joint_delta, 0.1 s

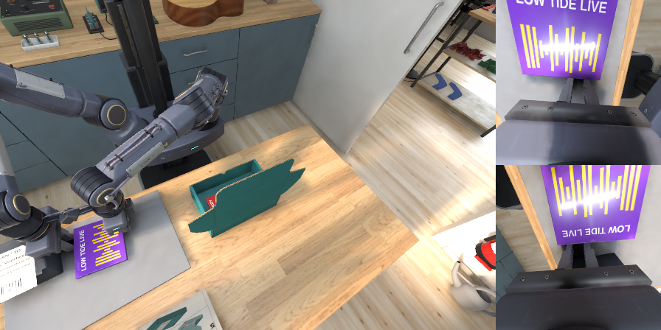R joints 52 23 38 94 -33 65 -87, 429 -404 24, 1 5 -100, 99 -11 0, 20. L joints -39 76 34 43 -44 84 -31, 445 -260 23, -1 -5 -100, -99 10 0, 20. Torso joints 388. Base. Camera 799 -123 714, -45 35 -82, 50 86 10

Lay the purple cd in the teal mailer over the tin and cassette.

R495498505504510502503500 L492505503486504498498499 B500500500
